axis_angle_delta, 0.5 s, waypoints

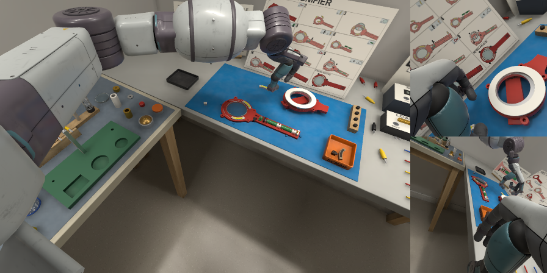R 541 -378 69, 1 19 -98, 39 90 18, 38, tips 21 29 153, 30 87 155, 6 87 154. L 844 50 51, 1 0 -100, -94 35 0, 29, tips 24 -24 133, 25 -92 135, 9 -55 92. Base. Camera 207 34 501, 53 27 -80, 46 -89 0

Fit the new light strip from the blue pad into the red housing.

right position: -0.1 0.0 0.0; rotation: -0.17 0.92 0.35 0.1; thumb: 0.0 0.1 0.0; index: 0.0 0.0 0.0; middle: 0.0 0.0 0.0
left position: 3.7 5.2 -2.1; rotation: -0.09 -0.01 -1.00 3.6; gripper: 2.9; thumb: 0.0 -0.1 0.0; index: 0.0 0.0 0.0; middle: 0.0 0.0 -0.1
